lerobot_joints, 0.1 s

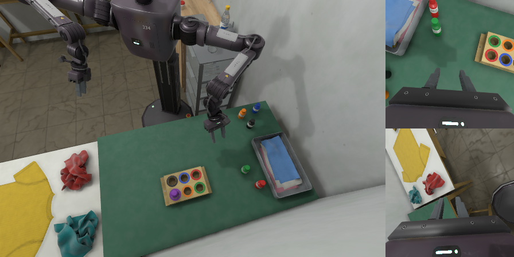R joints 139 60 -131 140 -71 -13 -111, 433 -243 207, 49 -9 -87, -87 -11 -48, 28. L joints 81 90 -86 115 -74 -29 -25, 446 487 132, 36 34 -87, 69 -72 0, 48. Torso joints 786. Base. Camera 875 441 996, -45 -10 -89, -27 96 3
{"right_j1.pos": 139.2, "right_j2.pos": 59.5, "right_j3.pos": -131.4, "right_j4.pos": 139.7, "right_j5.pos": -71.3, "right_j6.pos": -13.2, "right_j7.pos": -111.1, "right_grip.pos": 26, "left_j1.pos": 81.3, "left_j2.pos": 90.3, "left_j3.pos": -86.0, "left_j4.pos": 115.0, "left_j5.pos": -73.5, "left_j6.pos": -29.0, "left_j7.pos": -25.1, "left_grip.pos": 43, "t1.pos": 786.0, "forward.pos": 0.0, "left.pos": 0.0, "turn_left.pos": 0.0}

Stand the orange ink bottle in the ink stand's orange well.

{"right_j1.pos": 139.1, "right_j2.pos": 59.5, "right_j3.pos": -131.4, "right_j4.pos": 139.7, "right_j5.pos": -71.2, "right_j6.pos": -13.2, "right_j7.pos": -111.1, "right_grip.pos": 26, "left_j1.pos": 80.0, "left_j2.pos": 98.1, "left_j3.pos": -85.7, "left_j4.pos": 120.0, "left_j5.pos": -73.7, "left_j6.pos": -28.6, "left_j7.pos": -22.4, "left_grip.pos": 43, "t1.pos": 785.9, "forward.pos": -0.1, "left.pos": 0.1, "turn_left.pos": 0.0}
